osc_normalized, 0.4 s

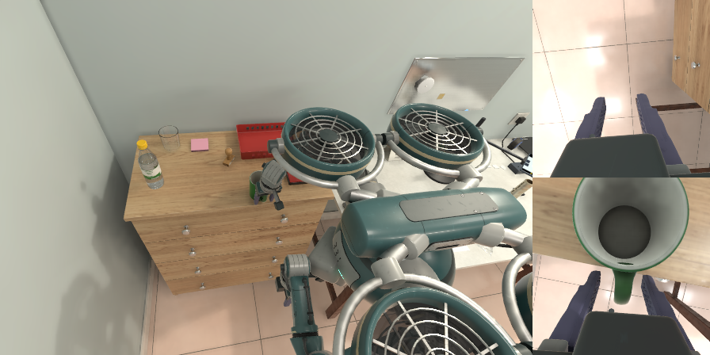R 258 -336 990, 3 -26 -96, -99 -11 0, 48. L 241 -10 920, 0 0 -100, 0 -100 0, 36. Camera 416 238 1800, -17 -63 -75, -98 18 8

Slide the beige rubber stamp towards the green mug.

[0.069, 0.250, 0.141, 0.310, 0.032, 0.056, -0.20, 0.301, -0.064, 0.009, -0.277, -0.090, -0.288, 0.10]
